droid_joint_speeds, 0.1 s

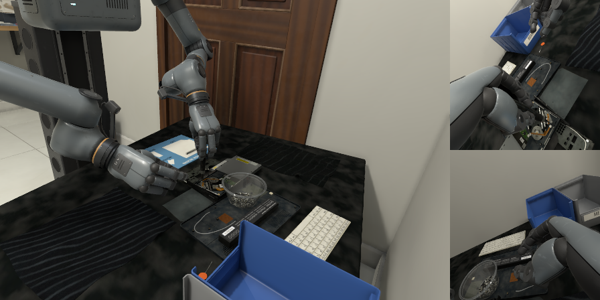R joints 28 62 -70 110 143 27 -8, 514 -104 643, 30 81 -50, 94 -34 1, 8, tips 17 29 123, 25 64 125, 6 44 75, -13 40 67. L joints 12 39 -60 113 1 -59 47, 452 56 616, 3 5 -100, -90 43 0, 8, tips 17 -34 123, 24 -57 124, 6 -59 124, -14 -43 56. Torso joints 527. Base. Camera 883 -468 960, -50 74 -44, 81 59 7

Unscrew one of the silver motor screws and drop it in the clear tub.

[0.02, 0.03, -0.01, 0.04, 0.04, 0.02, -0.02, 0.91, 0.000, 0.000, 0.000, 0.000, 0.000, 0.000, 0.000, 0.000, 0.000, 0.000, 0.000, 0.000, -0.15, -0.98, 0.07, -0.50, -1.09, -1.43, 1.56, 1.00, 0.000, 0.000, 0.000, 0.000, 0.000, 0.000, 0.000, 0.000, 0.000, 0.000, 0.000, 0.000, -0.011, 0.000, 0.000, 0.00]
